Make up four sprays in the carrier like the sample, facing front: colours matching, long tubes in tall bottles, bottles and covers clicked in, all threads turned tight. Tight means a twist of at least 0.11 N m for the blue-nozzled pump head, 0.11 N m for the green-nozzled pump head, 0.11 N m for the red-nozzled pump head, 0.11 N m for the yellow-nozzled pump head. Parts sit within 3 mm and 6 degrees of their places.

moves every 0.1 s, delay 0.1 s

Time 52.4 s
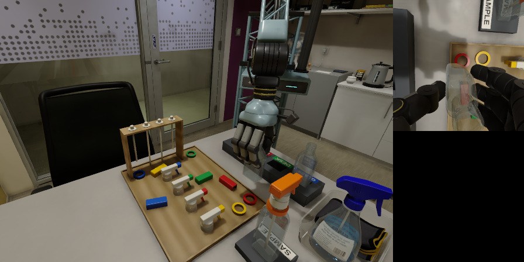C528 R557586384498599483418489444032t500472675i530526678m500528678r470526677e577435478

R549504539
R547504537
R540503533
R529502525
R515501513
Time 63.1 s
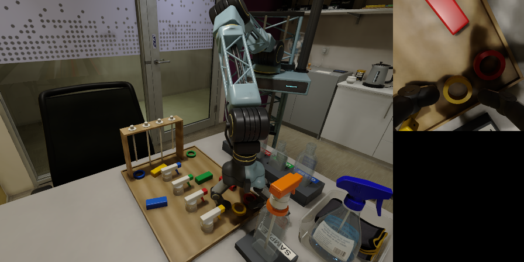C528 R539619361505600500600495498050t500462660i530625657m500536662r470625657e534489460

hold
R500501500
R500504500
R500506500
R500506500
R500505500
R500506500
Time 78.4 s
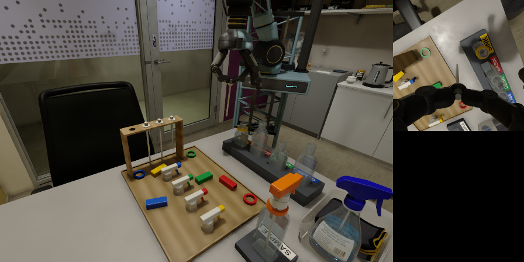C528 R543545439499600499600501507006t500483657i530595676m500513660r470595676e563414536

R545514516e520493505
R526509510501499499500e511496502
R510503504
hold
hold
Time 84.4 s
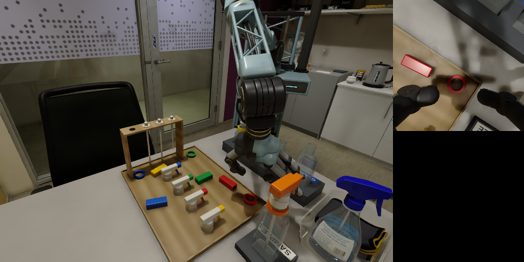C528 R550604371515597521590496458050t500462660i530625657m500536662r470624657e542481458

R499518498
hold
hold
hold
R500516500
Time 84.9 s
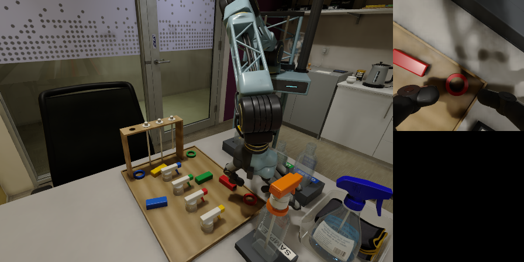C528 R550608370514597520591496458050t500462660i530625657m500536662r470624657e542483457

R501530500
R501532500
R500521500
R500510500
hold
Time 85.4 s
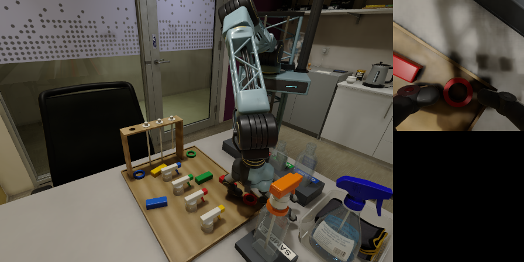C528 R550620370514597520591496458050t500462660i530625657m500536662r470624657e541491454

R501500500
Rt500502498m500498498
Rt500506498m500495498
Rt500509498m500492498
Rt500511498m500490499
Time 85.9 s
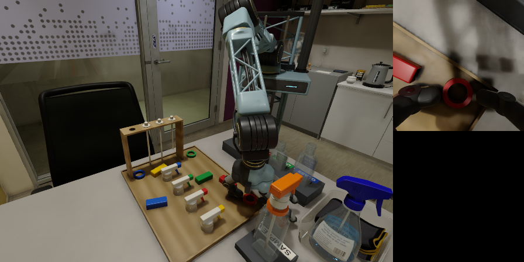C528 R550620370514597520591496458042t500466659i530625657m500532660r470624657e541490454

Rt500500499i500499501m500499499
Rt500504499i500494505m500493498r500495504
Rt500505498i500493506m500490496r500493506
Rt500506498i500492506r500493506
Ri500492506r500492506
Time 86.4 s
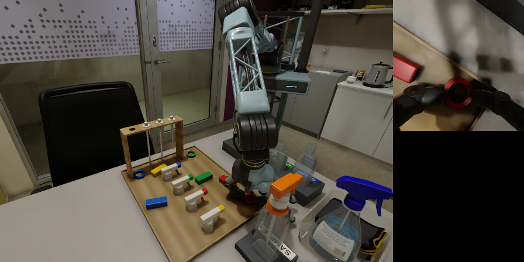C528 R550620370514597520591496458034t500470658i530618662m500528660r470619662e541490454

Ri500492506r500492506
Ri500492505r500492506
Ri500492505r500492505
Ri500492505r500492505
R500498500i500492505r500492505
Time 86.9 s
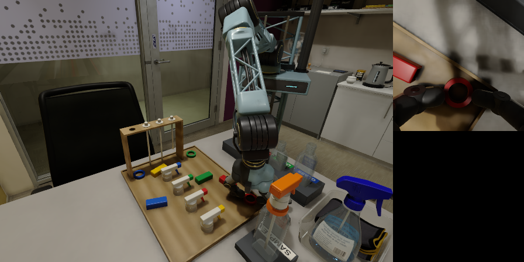C528 R550620370514597520591496458034t500470658i530607670m500528660r470607670e541490454

R500483501i500492505r500492505
R500465502i500491504
R501447505e499468516
R503439509500499500500i500495502r500499500
R506437517501498499500
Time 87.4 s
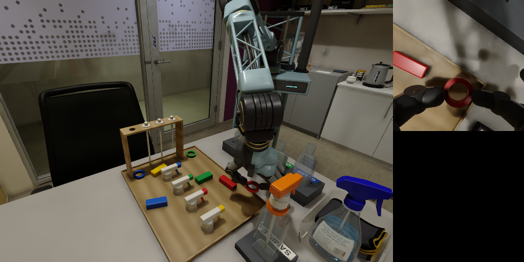C528 R550601373513597519591496458034t500470658i530596675m500528660r470599675e541477460

R510440525501496499500
R513448536501495500500r500498501
R517456545501494500500
R520466552501493500500
R522475557501492499500
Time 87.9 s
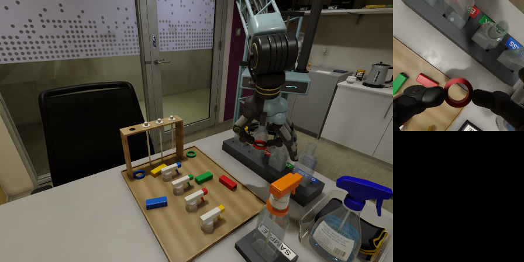C528 R558575392511597521594496467034t500470658i530595676m500528660r470597676e545451479

R522483560501491499500e507461541
R522488560501491499500e508465539
R520493553501493499500e509472533
R516496543501494499500e509479525
R509499525e505490514
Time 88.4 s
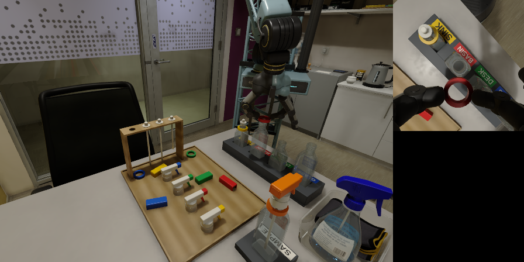C528 R568569420509597522598495481034t500470658i530595676m500528660r470597676e550433498

Re501498504
hold
R500500499501500500500
hold
R500501501
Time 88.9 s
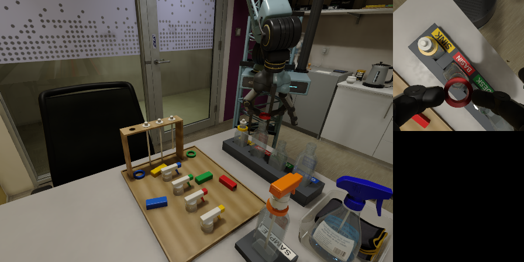C528 R569569423509597523598496482034t500470658i530595676m500528660r470597676e550433499

R500507504
R501512507
R501511505499500500500
R500507501
R500505501
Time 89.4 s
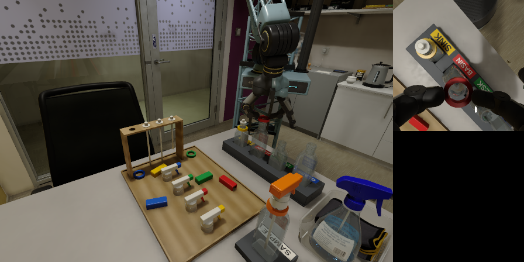C528 R569573425509597522598495482034t500470658i530595676m500528660r470597676e550433498

R500506500
R500507500
R500508500
R500513500
R500517500
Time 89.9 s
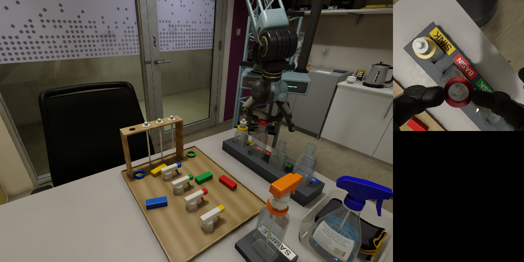C528 R569578425509597522598495482034t500470658i530595676m500528660r470597676e548435496

R500516500
R500511500
hold
R500501500
hold
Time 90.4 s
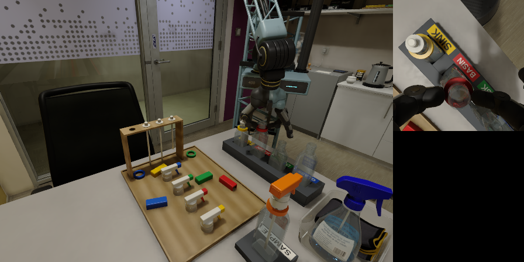C528 R569583425509597522598495482034t500470658i530595676m500528660r470597676e547438493

hold
R500500500t500503499m500495499
R500501500t500500501m500499500
Rt500499500m500501500
R500500500
Rt500498500m500502500
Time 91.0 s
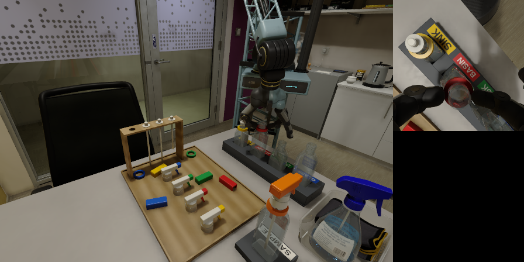C528 R569583424509597522598495482035t500469658i530595676m500528660r470597676e547438493

R500498500t500497500i500505497m500503500r500505497
R500494500t500495500i500517491m500505500r500516491
R500488500i500520489r500517490
R500480500i500517489r500516489
R500477500i500514490r500510492
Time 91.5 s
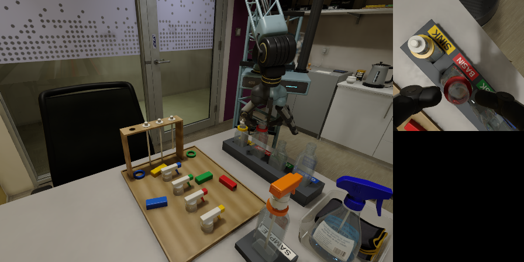C528 R569578424509597522598495482045t500465658i530613666m500533660r470613667e549435496

R500484501i500511492r500510491
Ri500508494r500508493
Rr500506495
Ri500501499
R499499499i500502498
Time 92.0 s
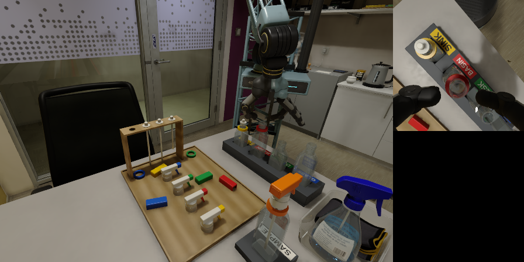C528 R569574425509597522598495482046t500464658i530622659m500533660r470624657e550433498

R492492499500500501500
R481486498499501501500i500503497
R463485496498501501500
R448488494497501501500i500502498m500498500e483502514
R439492493496501501500t500504500m500495500
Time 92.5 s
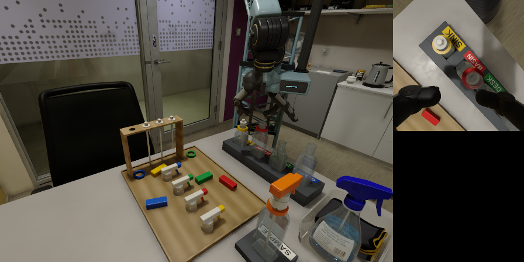C528 R555568423507598520598496481045t500464658i530622659m500533660r470625657e547433503

R437494493496501502500t500507500m500491500
R436496493496501502500t500510500i500503497m500489500
R436497492496501502500t500511500m500489500
R435498493496501502500t500511500m500495500
R437498493496501502500t500504500
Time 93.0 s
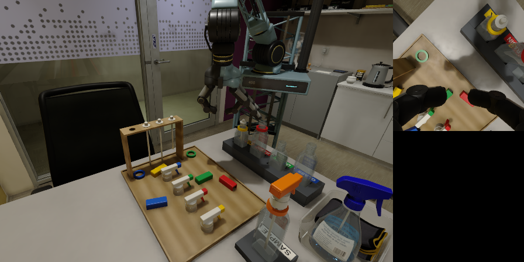C528 R521566418506599512598497479021t500475658i530621660m500520660r470625657e536438507

R437497493496501503500t500498499i500503497m500497499r500498502
R436497493496501503500t500497499i500504496m500498500r500500501e478517504
R436497492496500503500t500501499e476520503
R436498492496501502500t500501500i500504496
R437497493496501502500t500503499i500503497m500496498r500498501
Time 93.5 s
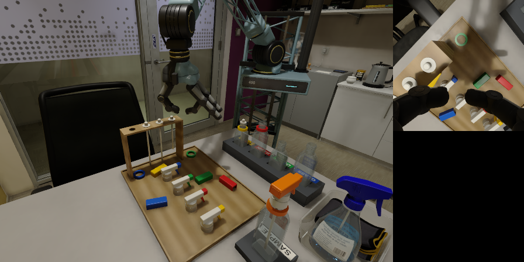C528 R487565413503600506598498478019t500476658i530620661m500519660r470624658e523448508

R439497493496501503500t500502500i500504496m500499500r500501499
R446498494496501503500t500501500
R457499495497500502500t500503499i500504497m500497499r500502498
R476499497498500502500t500501500i500505495m500501500r500503497
R492499498m500499500
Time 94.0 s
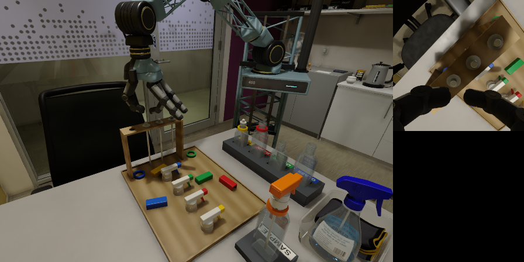C528 R462564410501600501597499477014t500479657i530622660m500516659r470621661e515458506

Rt500501501m500502501r500505496
hold
hold
Rt500501500r500501499
hold
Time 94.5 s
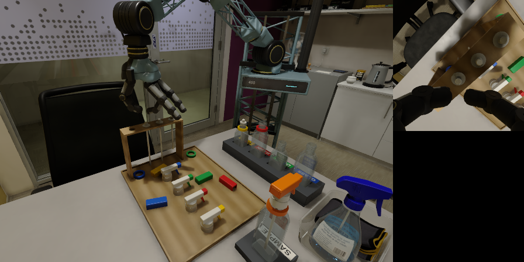C528 R462564410500600500597500477014t500480658i530624657m500517660r470625657e515458506

R501499499
hold
hold
hold
R500516501
R500530501
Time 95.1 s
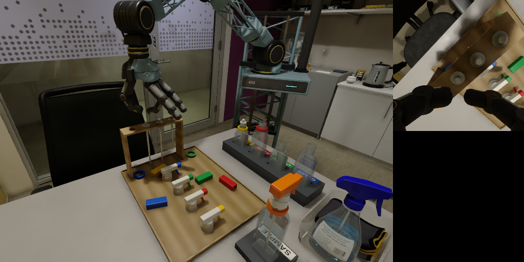C528 R462564410500600500597500477014t500480658i530624657m500517660r470625657e515458506

R500532501
R499522500
R500510501
hold
R501501500
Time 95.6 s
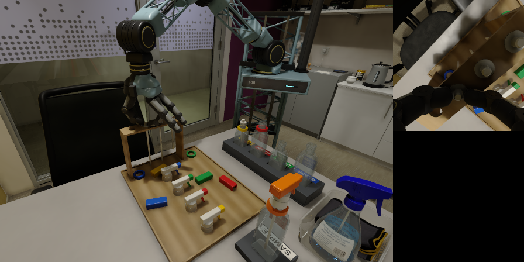C528 R462575410500600500597500477014t500480658i530624657m500517660r470625657e513462504

Rt500501500m500499500
Rt500505500m500495500
hold
hold
Rt500499500m500499500
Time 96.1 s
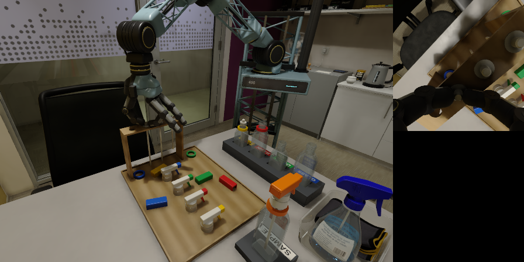C528 R462575410500600500597500477008t500483658i530624657m500515660r470625657e513462504

R500501500t500501498i500498503m500496497r500497503
Rt500503498i500494505m500493496r500493506
Rt500504498i500493506m500493496r500493506
Rt500505498i500492506m500493497r500492506
Ri500492506m500493497r500492506
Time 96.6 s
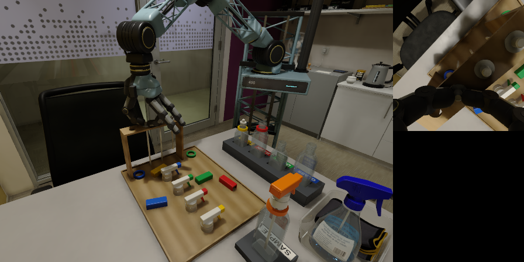C528 R462575410500600500597500477007t500483657i530618662m500513659r470618663e513462504

Ri500492506r500492506
Ri500492505r500492505
Ri500492505m500492497r500492505
Ri500492505r500492505
Ri500492505r500492505
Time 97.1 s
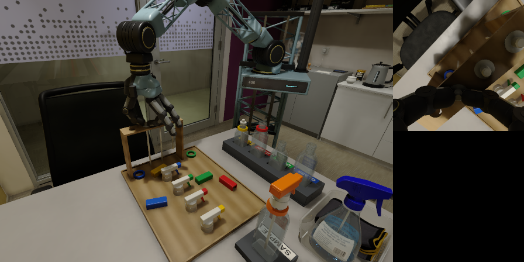C528 R462575410500600500597500477006t500483657i530606670m500513659r470606671e513462504

Ri500492505r500493504
R499501500i500491504r500496502
hold
Rr500498501
hold
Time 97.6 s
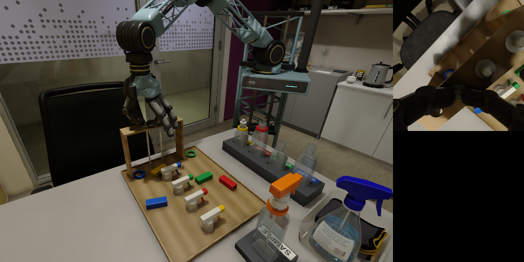C528 R462575410500600500597500477006t500483657i530595676m500513659r470599675e513462504

hold
R500484501
R500466500e505489508
R501447500e509483509
R500440500
R500436499
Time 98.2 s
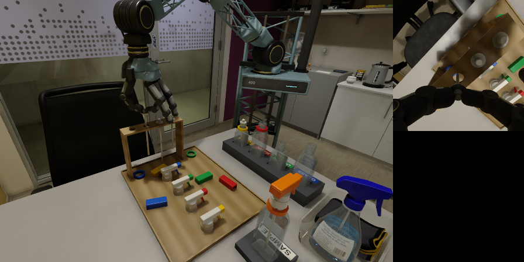C528 R462556410500600500597500477006t500483657i530595676m500513660r470598675e517456508

R500437500
R500443500
R502452500
R510466501
R521479503
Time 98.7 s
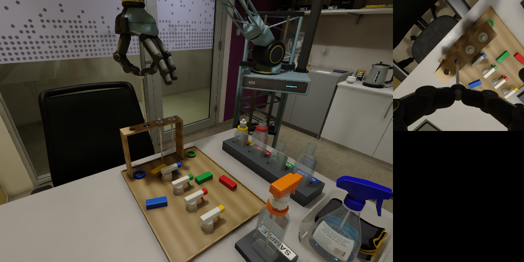C528 R463529410500600500597500477006t500483657i530595676m500513660r470598675e523448509

R539488505500499500500
R553493506
R562497507e527470519
R564500508
R563502508500499499500
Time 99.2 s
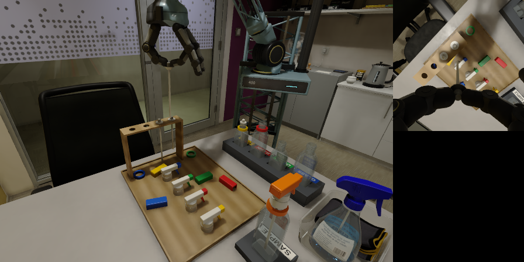C528 R490526414499600500598501478006t500483657i530595676m500513660r470598675e537432518

R564501508
R564501507501499499500
R564502508
R564502508500499499500
R564502508500499499500
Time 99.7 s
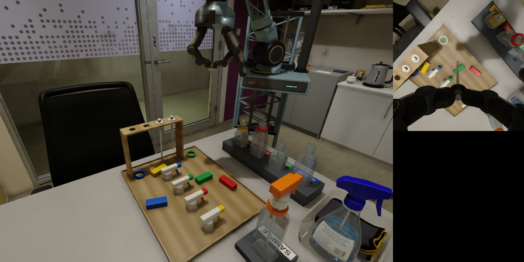C528 R524527419499600500598501480006t500483657i530595676m500513660r470598675e555420524

R564502508
R563502507500499499500e528487508
R564502507
R561502508500499499500
R554502506
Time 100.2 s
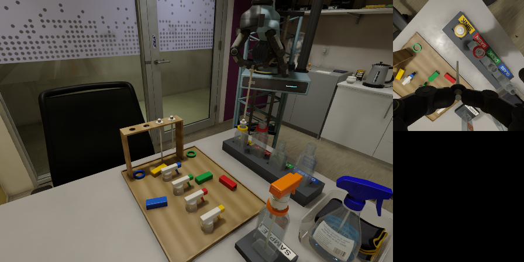C528 R557528423499600499598501481006t500483657i530595676m500513660r470598675e572412529

R542501505501499499500
R523500503
R508500500
hold
hold
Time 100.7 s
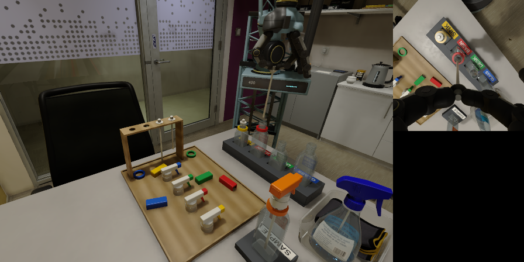C528 R569529425500600500598500482006t500483657i530595676m500513660r470598675e577411530

hold
hold
R499503501499500499500
R499507502499500498500
R499508502
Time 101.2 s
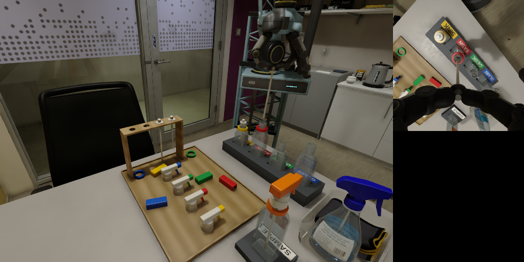C528 R569530425501600499598498482006t500483657i530595676m500513660r470598675e577411530

R500509500
R501511500
R500516500
R499523500
R499531500
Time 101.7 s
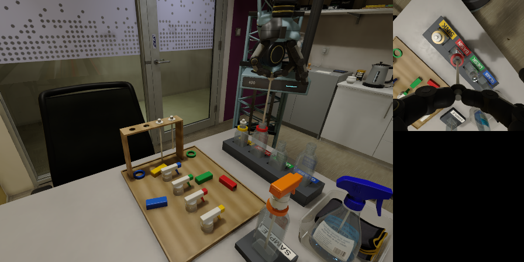C528 R569538425502600499598498482006t500483657i530595676m500513660r470598675e573413527

R500539500
R501546500
R500549500
R500548500
R500542501
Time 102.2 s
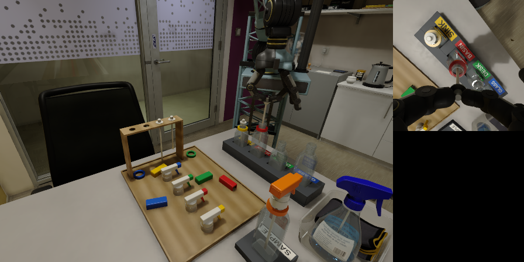C528 R569561425502600500598498482006t500483657i530595676m500513660r470598675e562420515

R500536501e485513482
R500526501e489510486
R500518501e493507490
R500511500e497504494
R500508500e498503496
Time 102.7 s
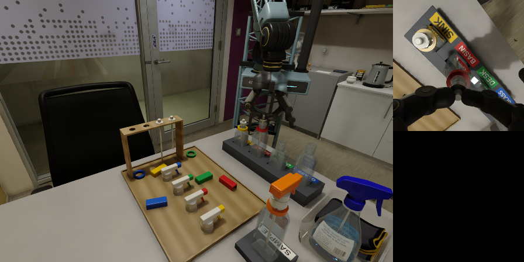C528 R569575425502600499598498482006t500483657i530595676m500513660r470598675e557425508

R500504499e499501498
Re500500499
hold
hold
R500501501t500502499m500496498
Rt500500499m500499500
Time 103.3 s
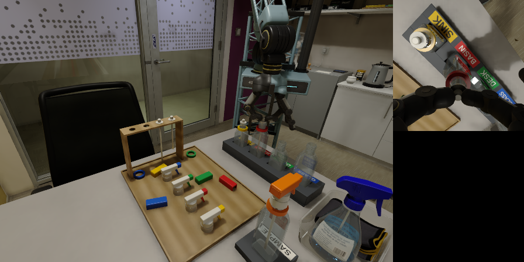C528 R569576425502600499598498482006t500483657i530595676m500513659r470598675e557425507

Rt500499500m500501500
Rt500499500
R500499500t500499500m500501500
R500498500t500498500i500502499m500502500r500502499
R500497500t500494500i500504498m500506500r500503498
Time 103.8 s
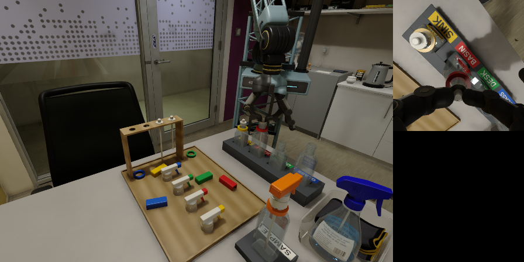C528 R569576425502600499598498482010t500482657i530595676m500515660r470598675e557425507

R500494500i500516492m500507500r500514491
R500491500t500496500i500520489m500505500r500519488
R500490500i500516490m500502500
R500494500i500515489r500514490
Rt500500501i500510492r500508493
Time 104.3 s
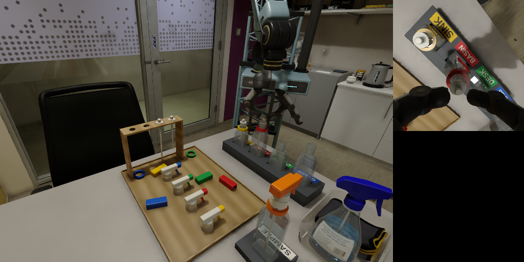C528 R569572425502600499598498482021t500477657i530616664m500521660r470618663e558423510

Ri500508493r500506495
Rr500503497
Ri500502498r500504496
R496497501500498500500t500497500m500503500r500503497
R488489502502493500500t500494500m500506500r500504496
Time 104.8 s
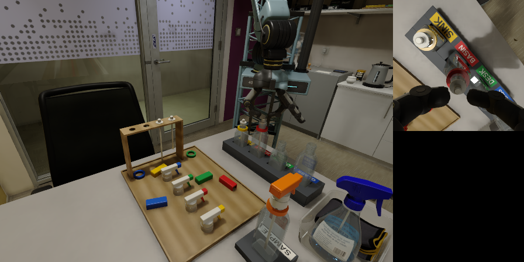C528 R568572425502600499599498483022t500476658i530624657m500522660r470621660e558423510

R477484503505486499500t500490500m500509500
R463488504508478499500t500488501m500511500
R455496504509474499500t500490502m500510502
R457501504509475499500t500493502r500503497
R458505505509474501500
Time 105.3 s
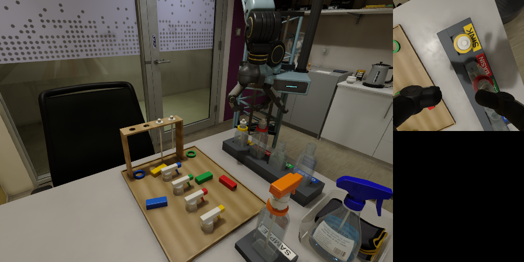C528 R550567427501599512598496520048t500464659i530624657m500535661r470622660e546429511

R450511506511469503500e472523488
R442517507512465505500e472526485
R439525508512463507500r500503497e476526484
R442531509511463508500
R446537508509465509500
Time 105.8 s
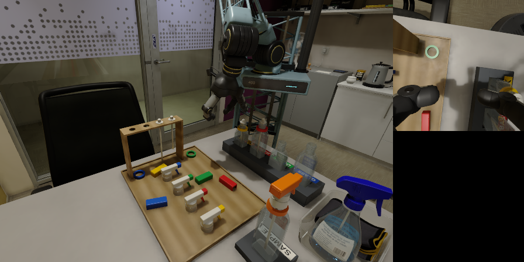C528 R521577431480594527569494572050t500462660i530624657m500536662r470620661e533441505

R451544507507469509500r500503497
R460552506505474509500e484526481
R471556505503480507500r500503497e483529480
R483553503502488505500r500503497e485529480
R493540501500494503500r500503497e491523483
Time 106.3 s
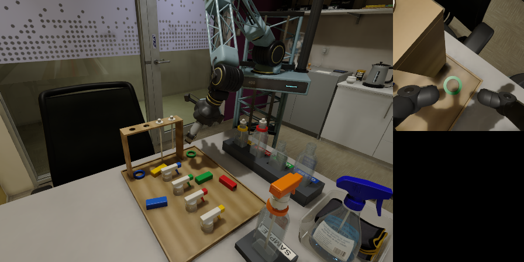C528 R501603433459589523535492593050t500462660i530624657m500536662r470618663e524456495

R499521500r500503497
hold
R501500500
hold
R500507500r500506495
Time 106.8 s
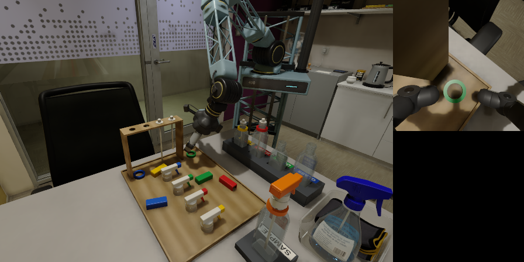C528 R501608433458588521533493594050t500462660i530624657m500536662r470616665e523458493

R501521499
R501531498
R500529499r500505496
R500518500r500505496
R500508500r500505496
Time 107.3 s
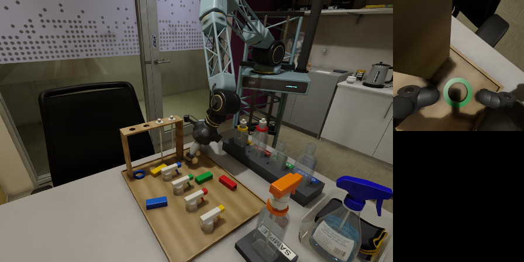C528 R501620433458588521533493594050t500462660i530624657m500536662r470620661e521466487

Rr500504496
Rr500503497
Rt500502498m500497498
Rt500506498m500494498
Rt500509499m500490499
